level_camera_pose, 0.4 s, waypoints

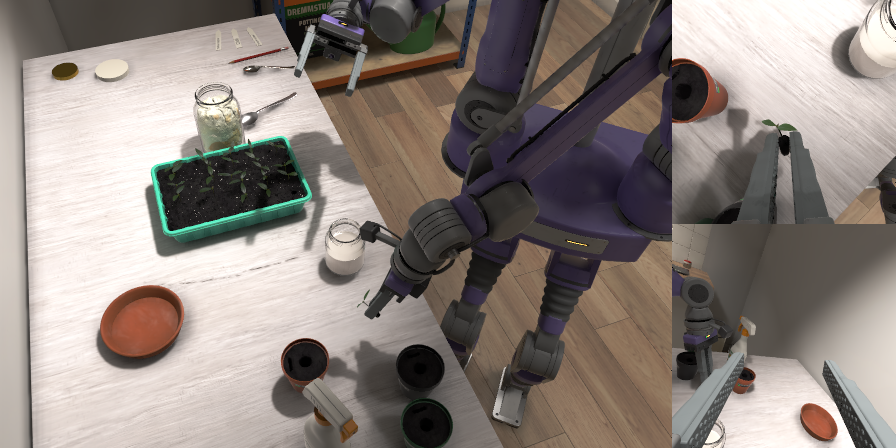R -19 620 838, -20 7 -98, -94 -31 17, 80. L 64 881 550, -34 94 5, 40 10 91, 11. Camera 976, 0 77 64, 100 0 0
R495655459480507402406469517080 L516720387466594505540510591011

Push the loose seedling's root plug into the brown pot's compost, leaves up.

L500713374427568511523508597009
